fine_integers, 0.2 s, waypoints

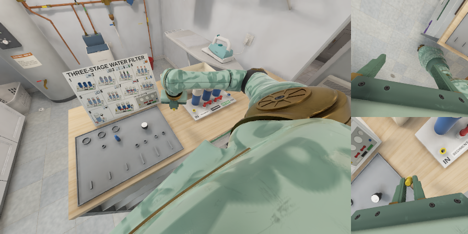R 402 -327 131, 22 -19 -96, -70 -71 -2, 16. L 318 466 334, 0 0 -100, 0 -100 0, 110. Base. Head -43 52. Camera 99 -51 575, 44 -42 -79, -69 -73 0
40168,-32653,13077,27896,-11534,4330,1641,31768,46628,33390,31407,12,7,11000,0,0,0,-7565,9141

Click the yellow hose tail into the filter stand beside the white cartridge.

38419,-37781,11795,27073,-12853,4173,36,31775,46637,33381,31414,13,3,11000,-6,3,1,-7551,9143
